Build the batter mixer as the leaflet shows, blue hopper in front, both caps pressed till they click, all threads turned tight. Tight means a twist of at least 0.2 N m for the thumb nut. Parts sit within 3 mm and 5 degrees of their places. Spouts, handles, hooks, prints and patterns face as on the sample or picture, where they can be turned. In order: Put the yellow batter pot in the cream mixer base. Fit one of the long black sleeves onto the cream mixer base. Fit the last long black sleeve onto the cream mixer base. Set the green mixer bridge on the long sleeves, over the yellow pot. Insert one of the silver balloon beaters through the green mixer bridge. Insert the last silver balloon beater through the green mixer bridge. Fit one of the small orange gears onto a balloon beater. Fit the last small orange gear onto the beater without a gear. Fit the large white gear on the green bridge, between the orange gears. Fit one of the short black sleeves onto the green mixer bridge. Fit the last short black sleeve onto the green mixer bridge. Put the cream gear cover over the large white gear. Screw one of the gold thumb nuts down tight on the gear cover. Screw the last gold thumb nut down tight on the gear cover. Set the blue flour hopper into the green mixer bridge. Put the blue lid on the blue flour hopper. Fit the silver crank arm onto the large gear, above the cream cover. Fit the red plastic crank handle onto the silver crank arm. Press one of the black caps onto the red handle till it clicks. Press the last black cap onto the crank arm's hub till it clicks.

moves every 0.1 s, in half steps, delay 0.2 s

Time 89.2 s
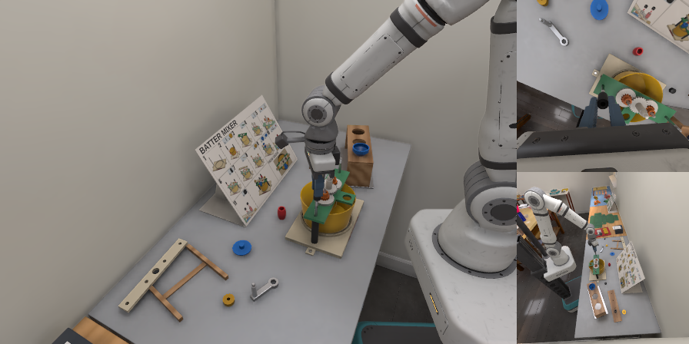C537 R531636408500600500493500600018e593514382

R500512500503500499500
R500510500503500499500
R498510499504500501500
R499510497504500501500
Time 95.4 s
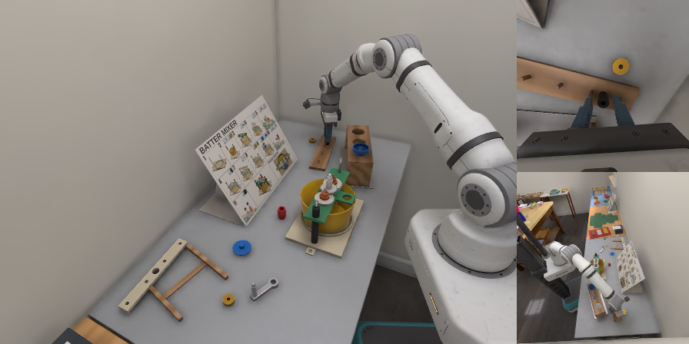C537 R561676538500600501501499600028e586572461

hold
hold
hold
R500472500
R499444494
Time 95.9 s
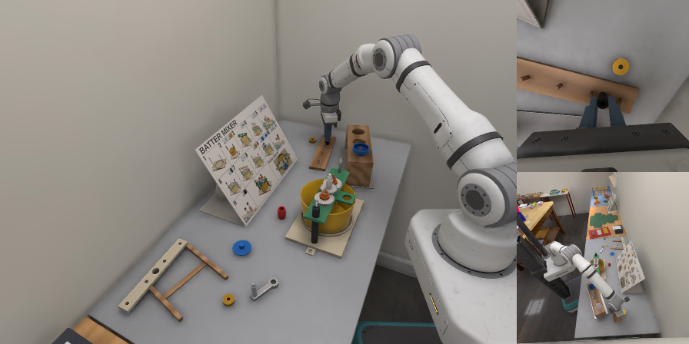C537 R561676538500600501501499600018e586572460

R497420469
R496412439500498500500
R495414416
R496422404
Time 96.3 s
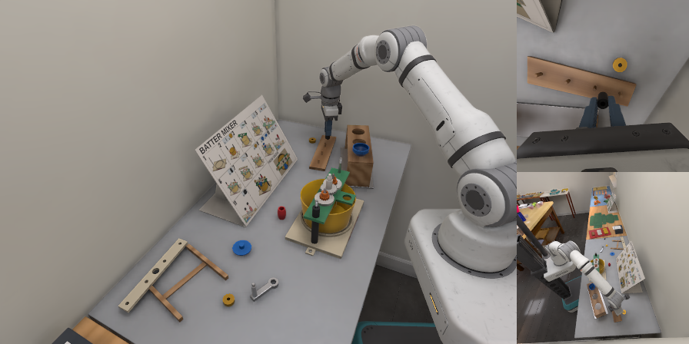C537 R561664533500600501501499600018e587558453

R495432399498498499500
R494436393
R494440389497498501500
R493442388497496501500
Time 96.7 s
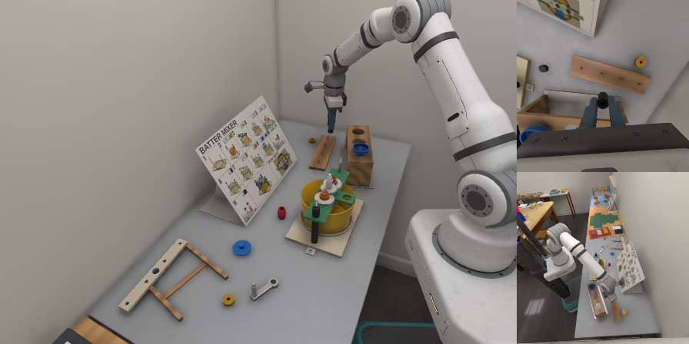C537 R560646510500600501500499600018e588538436

R493448388
R492452385498498499500
R492456382500498500500
R493462381500498500500
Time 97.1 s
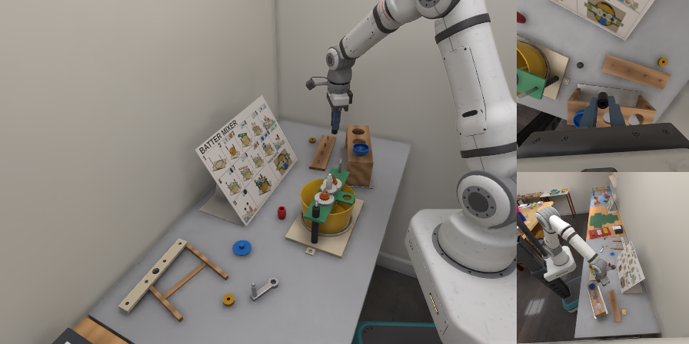C537 R558636489500600501498499600018e592524417

R493472381498498499500
R493486388497498501500
R494510418497498501500
R497528452
